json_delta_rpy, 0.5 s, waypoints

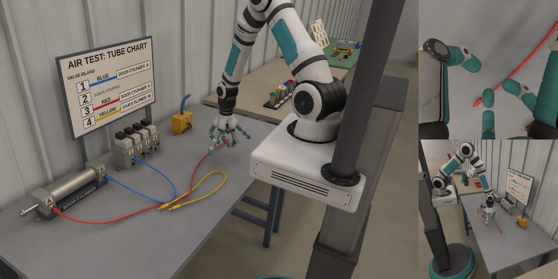R 450 -191 78, 0 -1 -100, 94 -33 0, 40, tips 0 -28 133, 113 -37 129, 17 23 133, -16 23 133, -113 -36 129. Base. Camera -104 882 771, 44 -75 -49, -85 -52 3

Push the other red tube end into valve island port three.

{"arm": {"position": {"x": -41.8, "y": 76.5, "z": -5.9}, "rotation": {"roll": 0.2, "pitch": -0.1, "yaw": 35.9}, "thumb": {"thumb_x": 0.0, "thumb_y": -0.2, "thumb_z": 0.0}, "index": {"index_x": -0.5, "index_y": 0.7, "index_z": 0.5}, "middle": {"middle_x": 0.1, "middle_y": 0.0, "middle_z": -0.1}, "ring": {"ring_x": 0.8, "ring_y": -0.6, "ring_z": 0.0}, "little": {"little_x": -0.3, "little_y": 0.0, "little_z": -0.3}}, "base": {"forward": -0.1, "left": -0.1, "turn_left": 0.0}}
